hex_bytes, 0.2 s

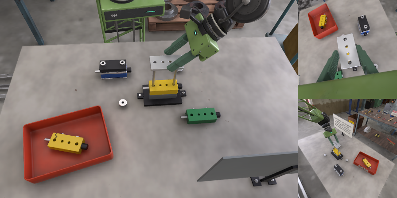R 70 456 418, -67 74 -6, -9 0 100, 51. Base. Camera 638, 3 85 53, 100 -3 0

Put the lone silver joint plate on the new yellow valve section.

7D87FE8298008008009A0800800800
